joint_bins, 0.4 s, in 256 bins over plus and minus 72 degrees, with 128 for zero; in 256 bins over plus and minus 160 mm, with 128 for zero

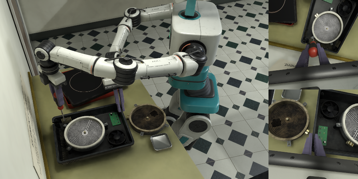R joints 84 -9 -103 72 -72 52 -42, 358 229 56, -21 45 -87, 91 42 0, 8. L joints 103 36 -99 47 -81 96 -117, 604 366 222, 0 0 -100, -78 62 0, 27. Torso joints 362. Base. Camera 183 1137 1035, 9 -73 -68, -99 -12 0

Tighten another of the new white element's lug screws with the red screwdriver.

128 128 128 128 128 128 128 12 131 136 125 138 130 127 208 0 128 128 128 128
